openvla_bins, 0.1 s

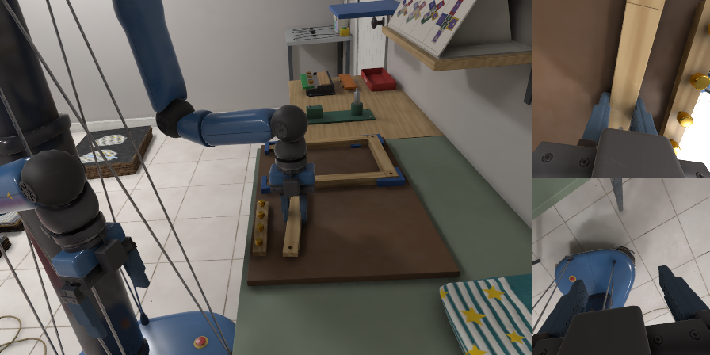R -229 196 617, 23 88 42, -36 48 -80, 94. L 66 86 907, 9 87 48, -99 1 16, 29. Base. Camera 555, -9 -87 -48

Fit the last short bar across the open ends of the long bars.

128 128 128 128 128 128 255 127 121 124 128 128 128 0 128 128 128
